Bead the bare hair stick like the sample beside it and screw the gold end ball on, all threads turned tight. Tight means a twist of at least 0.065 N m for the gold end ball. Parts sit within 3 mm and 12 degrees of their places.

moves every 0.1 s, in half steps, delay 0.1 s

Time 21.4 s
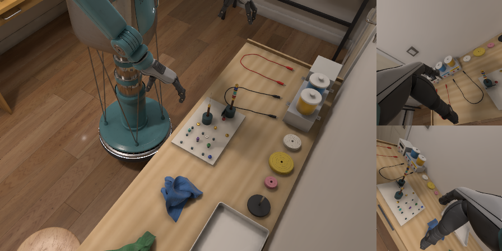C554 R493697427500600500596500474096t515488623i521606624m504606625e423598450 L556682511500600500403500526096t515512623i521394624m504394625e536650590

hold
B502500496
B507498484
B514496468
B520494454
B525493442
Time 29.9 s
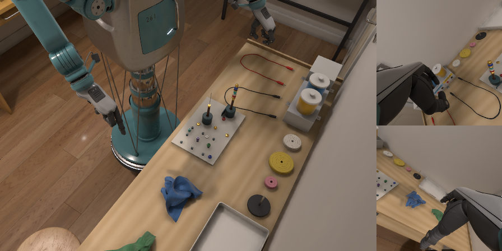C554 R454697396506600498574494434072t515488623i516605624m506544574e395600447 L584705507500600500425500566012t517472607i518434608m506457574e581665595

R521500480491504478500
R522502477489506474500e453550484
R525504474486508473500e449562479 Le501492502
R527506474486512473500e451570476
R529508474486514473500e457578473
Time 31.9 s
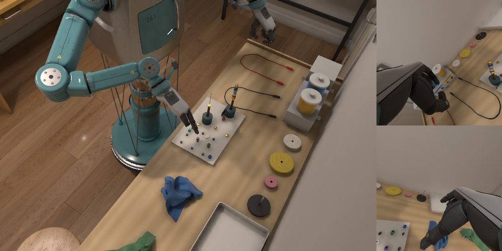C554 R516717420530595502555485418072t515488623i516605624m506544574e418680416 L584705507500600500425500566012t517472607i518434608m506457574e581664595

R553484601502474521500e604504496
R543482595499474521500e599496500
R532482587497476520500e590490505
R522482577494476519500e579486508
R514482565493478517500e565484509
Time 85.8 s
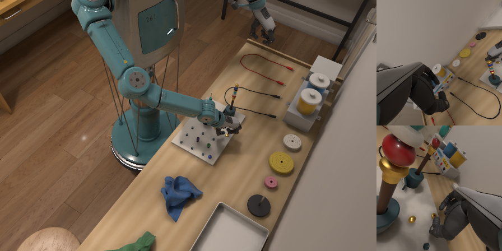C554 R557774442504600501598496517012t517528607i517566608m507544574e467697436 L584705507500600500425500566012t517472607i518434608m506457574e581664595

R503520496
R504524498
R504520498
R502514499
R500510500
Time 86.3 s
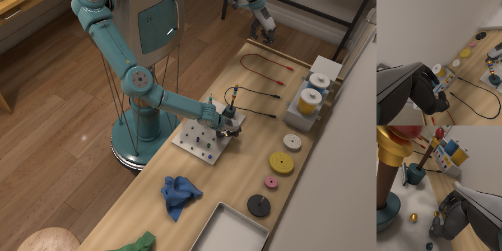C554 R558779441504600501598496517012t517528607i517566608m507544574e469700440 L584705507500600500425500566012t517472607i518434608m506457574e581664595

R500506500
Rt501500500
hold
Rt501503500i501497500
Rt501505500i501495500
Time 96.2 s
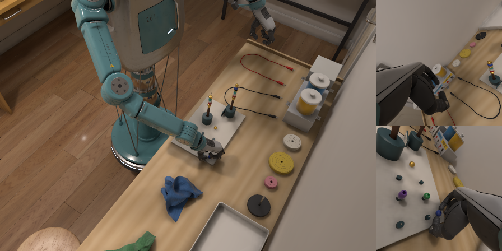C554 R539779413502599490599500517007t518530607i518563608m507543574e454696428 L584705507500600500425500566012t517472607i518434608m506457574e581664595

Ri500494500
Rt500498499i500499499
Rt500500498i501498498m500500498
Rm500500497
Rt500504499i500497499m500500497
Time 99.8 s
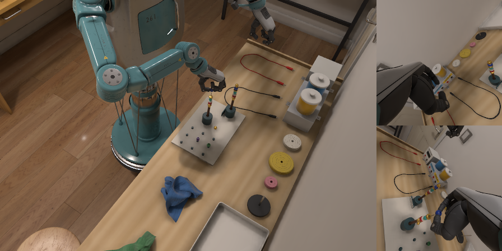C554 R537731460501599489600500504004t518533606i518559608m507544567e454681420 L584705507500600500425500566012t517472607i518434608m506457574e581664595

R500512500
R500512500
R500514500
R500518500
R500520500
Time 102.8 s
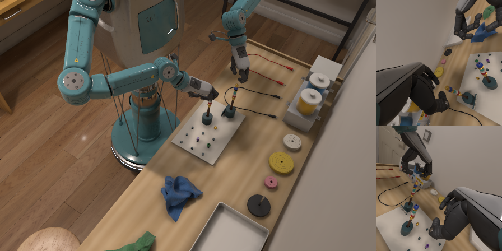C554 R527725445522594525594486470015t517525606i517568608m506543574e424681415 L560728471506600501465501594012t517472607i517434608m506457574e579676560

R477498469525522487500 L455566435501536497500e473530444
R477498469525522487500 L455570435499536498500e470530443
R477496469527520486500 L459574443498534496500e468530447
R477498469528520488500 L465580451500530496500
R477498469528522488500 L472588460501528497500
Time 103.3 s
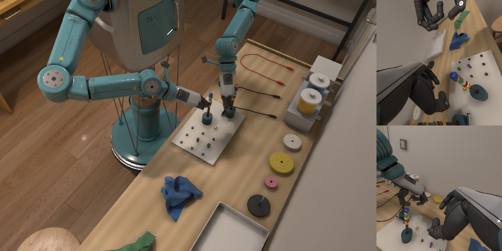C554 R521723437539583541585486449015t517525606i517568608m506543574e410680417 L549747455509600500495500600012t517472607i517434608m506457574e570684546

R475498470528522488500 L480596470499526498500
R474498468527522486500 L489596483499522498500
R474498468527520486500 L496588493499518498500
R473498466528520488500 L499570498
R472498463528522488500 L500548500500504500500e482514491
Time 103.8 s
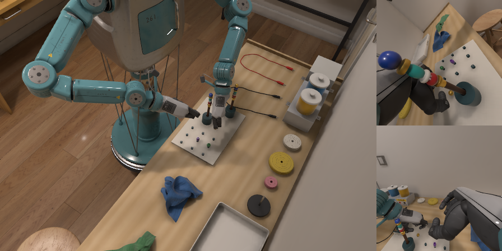C554 R515722429556566550572492431015t517525606i517568608m506543574e400678420 L546770450510599499513500599012t517472607i517434608m506457574e561694539

R472496463525520487500 L498524501
R472496463521518489500 L503506501
R476498467518514491500
R483498475512510494500
R490498485
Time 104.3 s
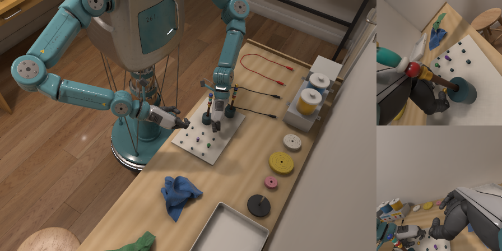C554 R509721421569550552560499420015t517525606i517568608m506543574e393676423 L546773451510599499514500599012t517472607i517434608m506457574e560694539

R497498495502502499500
R500500500 L500500500
hold
L500502500
L500510500
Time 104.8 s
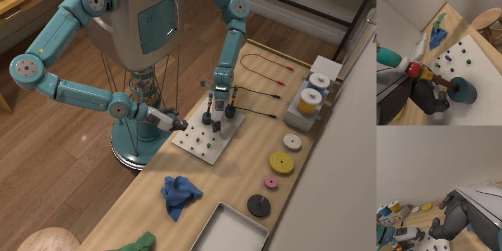C554 R509720420570549552560500420015t517525606i517568608m506543574e392676423 L546773450510599499514500599012t517472607i517434608m506457574e560694539

L502518499
L502522499
L502522499
L500516500
L500510500
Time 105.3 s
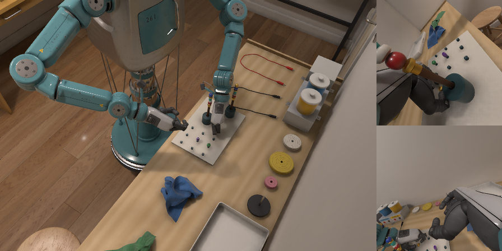C554 R509720420570550552560500420015t517525606i517568608m506543574e392676423 L546778450510599499514500599012t517472607i517434608m506457574e558696538

hold
hold
hold
Lt500495500i500505500
hold
hold
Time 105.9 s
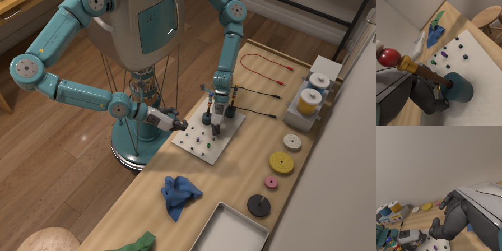C554 R509720420570550552560500420015t517525606i517568608m506543574e392676423 L546779450510599499514500599007t517469607i518437608m506457574e557697537

Li500505500
Lt500498500i500505500
Li500505500
Lt500501499i500501499
Lt501499498i501502498m500500499
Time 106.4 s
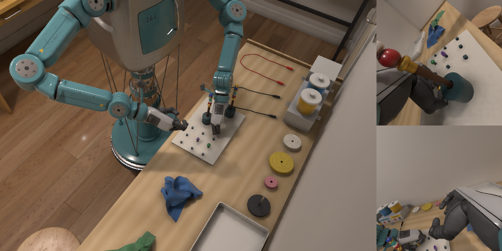C554 R509720420570550552560500420015t517525606i517568608m506543574e392676423 L546779450510599499514500599003t517468607i518442608m506457574e557697537

Lt501496497i501503497m500500497
Li501504498
Lt500495498i500505498m500500497
Lm500500497
Li501506498m500500497
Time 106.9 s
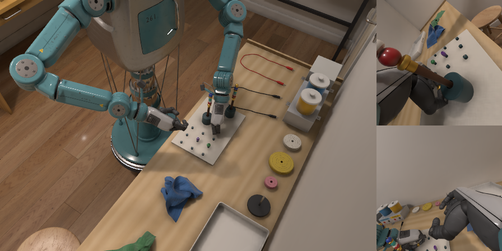C554 R509720420570550552560500420015t517525606i517568608m506543574e392676423 L546779450510599499514500599001t518466606i518442607m506457571e557697537

Lt500495498m500500497
Lm500500497
hold
R502504504 L502496499m500500497
R506514512t501501500i500499500 L502480499
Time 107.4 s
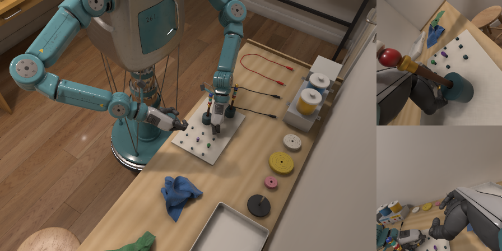C554 R509721420570550552560500420015t517525606i517568608m506543574e392676423 L546778450510599499514500599001t518466606i519443608m507456566e558697537

R514526527 L500460500m500500497
R522540543 L500434500
R529552555 L500414500
R532560562 L502402499m500499499e539448509
R534564566 L500400500e535444507
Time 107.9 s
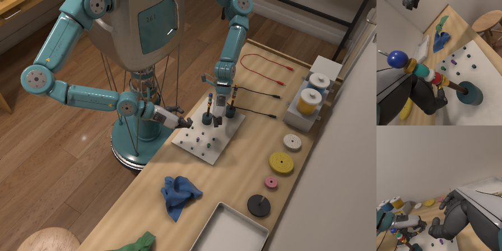C554 R515732432570549552560500420014t518526607i517568608m506543574e396694430 L547760450510599498514500599001t518466606i519443608m507456563e565688540

R537564566501502502500 L499400503e531444507
R540562567e537578553 L497404504500496500500e524450508
R544558567e542570555 L495420507500488500500
R548554565e545566556 L492442511500478500500
R550548562498500501500e547558556 L492462511502470499500
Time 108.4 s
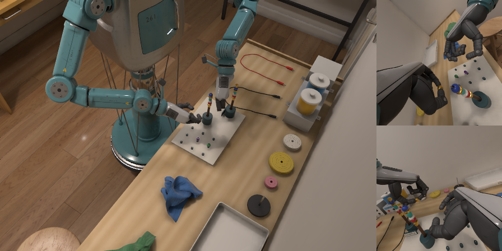C554 R526748450570550552559501419014t518526607i517568608m506543574e406715444 L545738452511599499506500600002t518466606i519443608m507456563e571677542

R548538554e546546548 L492472511502466499500
R540524538 L491478509500464500500
R527514522 L491482509500464500500
R514506510 L490484512500464500500
L490486514500464500500
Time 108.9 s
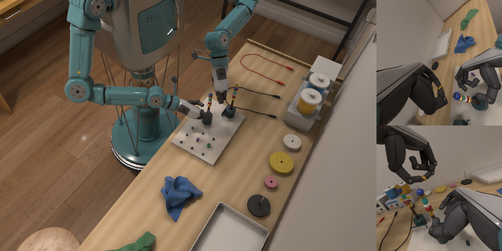C554 R535754459570550551559500419014t518526607i517568608m506543574e415722453 L543732455510599503474500596002t518466606i519443608m507456563e570678540

L488488515500464500500
L486488516500466500500
L485492519500468500500
L486494521502470499500e490502485
L487496518502478499500e491498487
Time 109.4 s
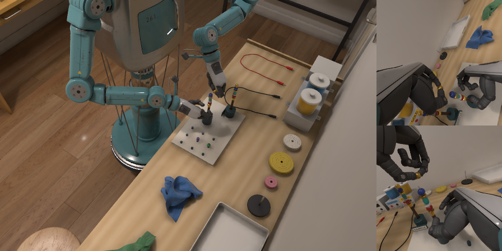C554 R535754459570550551559500419014t518526607i517568608m506543574e415722453 L540729460509599505445500584002t518466606i519443608m507456563e567679536

L491496514500486500500
L495498507500492500500
hold
hold
R502502504 L496504497
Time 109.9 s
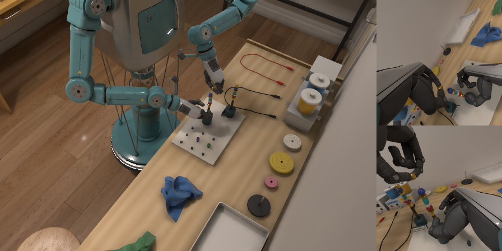C554 R535754459570550551559500419014t518526607i517568608m506543574e415722453 L539729461509599506439500580002t518466606i519443608m507456563e566679535

R505502506 L494508497
R508502507 L495512498
R511502508 L497514499
R511502508 L499512498
R508500507 L500510500
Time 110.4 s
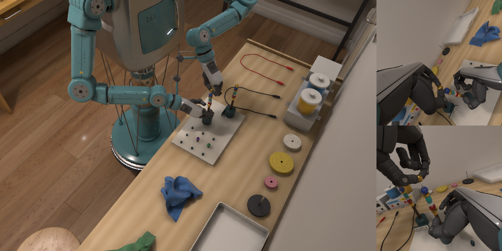C554 R537755460570550551559500419014t518526607i517568608m506543574e416723454 L537731461509599506440500580002t518466606i519443608m507456563e565681535

R505498504 L500508500
R504500503 L500508500
R503500501 L500508500
L500508500
L500506500t501496498m500499500
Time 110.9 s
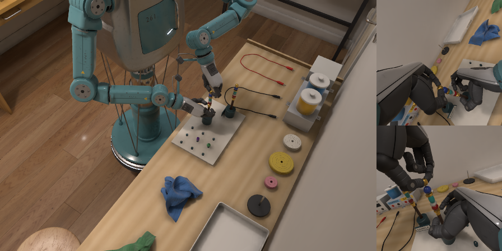C554 R538755461570550551559500419014t518526607i517568608m506543574e418724455 L537733461509599506440500580002t518466606i519443608m507456563e565682535

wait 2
Lt500498499i500503498
Lt499500500i500500501m500501500
Lt500501500i500499500
Lt500502500i500498500
Lt500503500i500498500
Lt500503500i500497500
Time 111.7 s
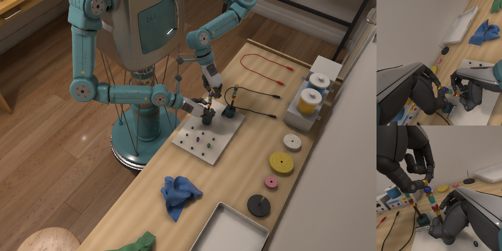C554 R538755461570550551559500419014t518526607i517568608m506543574e418724455 L537734461509599506440500580005t518468606i518440608m507456563e565682535

Lt500505501i500497500
Lt500502500i499496500m500500503
Lt500499500m500500506
Lt500498500
L500500500498494501500t500499500m500500506
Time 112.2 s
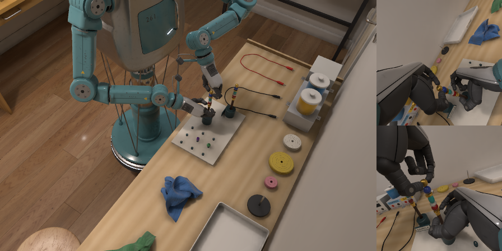C554 R538755461570550551559500419014t518526607i517568608m506543574e418724455 L538734461509599506440500580009t518470606i518436608m507456568e565682535

L500498500496482505500m500500505
L500498500495472507500m500501505
L501498502495468507500m500500502
L501500502494468505500m500500502
L501500502492468506500
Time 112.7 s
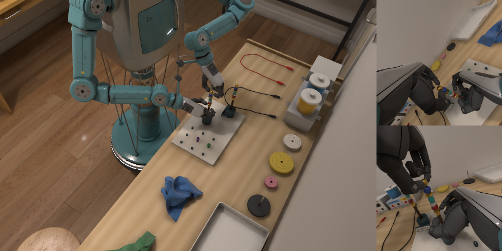C554 R538755461570550551559500419014t518526607i517568608m506543574e418724455 L537734461502600503423500564009t518470606i518436608m507456573e562685534

L498500501494474505500e492506493
hold
hold
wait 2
R503500501 L503500501
Rt500502500i500497500 L505498502t500497500i500503500
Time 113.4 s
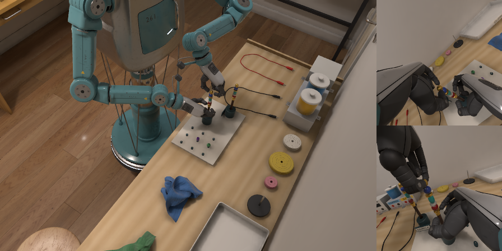C554 R538755461570550551559500419014t518526607i517568608m506543574e418724455 L537734461500600500416500554009t518470606i518436608m507456574e561686533

R503500501t500504500i500495500 Lt500495500i501505500
Rt500504500 Li501505500
Rt500504500i501495500 Li501505500
Ri501495500m500500501 Li500505500
Rt500502500i501495500 Lt500502499i500502499
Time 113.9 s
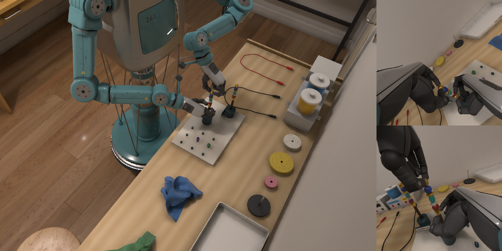C554 R538755461570550551559500419007t518531607i518562608m506543574e418724455 L538733461500600500416500554002t518466607i518441608m507456574e561686533

Rt500502500i500495500 Lt500499498i500503497m500500498
Rt500503500i500495500 Lt501496497i501505496m500500497
Rt500503500i500495500 Lt501494497
Rt500503500i500499500 Lt501493497i501506498m500500497
Rt500501499i500497498m500500499 Lm500500497
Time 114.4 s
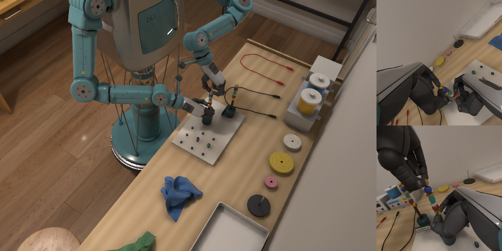C554 R538755461570550551559500419001t518534607i518557609m506543574e418724455 L538733461500600500416500555001t518466606i519443607m507456571e561686533

Rt500504497i501494496m500500497 Li501507497m500500497
Rt501506496i502492495 Lt500492497m500500497
Rm500500497 Li501507497m500500497
Rt501507497i502492496m500500497 Lm500500497
Rm500500497 Lt501492496m500500497
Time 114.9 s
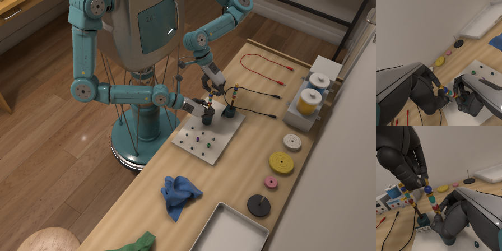C554 R538755461570550551559500419000t518535606i519556608m506543570e418724455 L538733461500600500416500555001t518466606i518443608m507456566e561686533

Rm500500497
Rm500500497 L500502500500506500500m500499498
L502502499500540500500
Rm500500497 L501502497500578500500
L502502499500598500500e554470560
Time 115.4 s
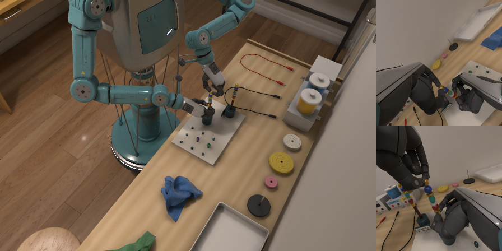C554 R538755461570550551559500419000t518535606i520556608m506543566e418724455 L538733461500600500434500575002t518466606i518443608m507455564e566684538

L500502500500604500500
Rm500501498 L499502498501604502500
L499504498501602502500
L499502498501592502500e518450509
L499502498501584502500
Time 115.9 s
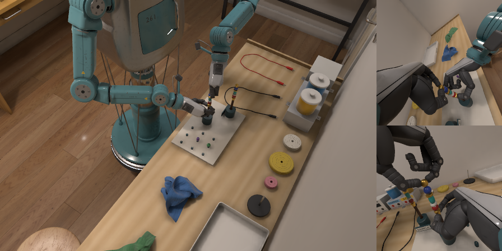C554 R538755461570550551559500419000t518535606i520555608m506544563e418724455 L538733461501600501519499598002t518466606i518443608m507455564e575674548

L501502497498580501500
L499502498498578501500
L499502498500578500500
L497502499500586500500
L496502500500596500500
